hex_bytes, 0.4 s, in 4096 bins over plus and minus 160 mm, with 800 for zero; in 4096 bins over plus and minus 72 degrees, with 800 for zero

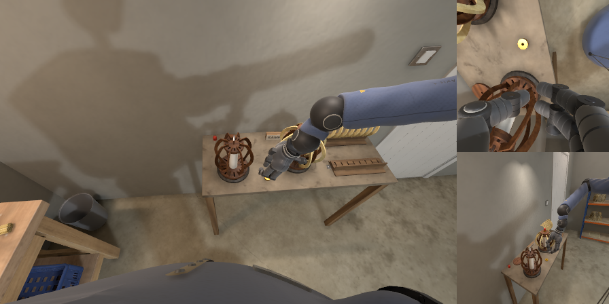R 153 667 423, -26 93 24, -26 17 -95, 8, tips 0 -16 176, 15 14 178, -15 14 178. Base. Head 8 53. Camera 870, 0 80 60, 100 0 0

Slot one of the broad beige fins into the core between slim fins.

CB760A63D822823884F36800800800800800800800800800800800800800800
